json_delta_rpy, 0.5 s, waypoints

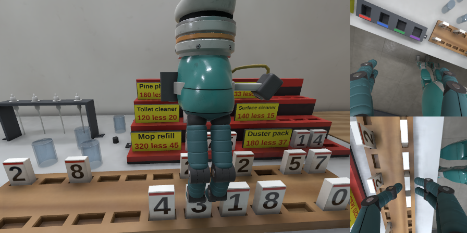R 341 -123 77, -5 1 -100, -95 30 5, 25, tips 0 -22 145, 12 20 147, -12 21 146. L 361 320 295, 0 0 -100, 0 -100 0, 126, tips 0 75 145, 12 -74 147, -12 -74 147. Base. Head -21 18. Camera 195 -33 216, 89 -34 -31, -36 -93 0

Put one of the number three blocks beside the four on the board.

{"right": {"position": {"x": 1.2, "y": -1.8, "z": -14.0}, "rotation": {"roll": -0.3, "pitch": -0.9, "yaw": 0.0}, "grip": 0.08, "thumb": {"thumb_x": 0.0, "thumb_y": 8.4, "thumb_z": 0.0}, "index": {"index_x": 0.0, "index_y": -8.1, "index_z": 0.1}, "middle": {"middle_x": 0.0, "middle_y": -8.1, "middle_z": 0.1}}, "left": {"position": {"x": 0.0, "y": -0.4, "z": 0.4}, "rotation": {"roll": -0.1, "pitch": -0.1, "yaw": 0.0}}, "base": {"forward": -0.5, "left": 0.1, "turn_left": 0.0}, "head": {"pan": 0.3, "tilt": -0.4}}
